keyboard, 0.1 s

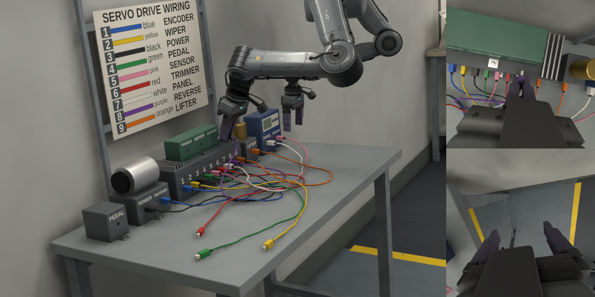R 213 564 2280, -8 100 4, 54 1 84, 94. L -43 447 1782, -35 91 24, 57 0 82, 11. Base. Camera 1411, -3 27 96, 99 11 0

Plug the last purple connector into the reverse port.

L> a4 w1 x11
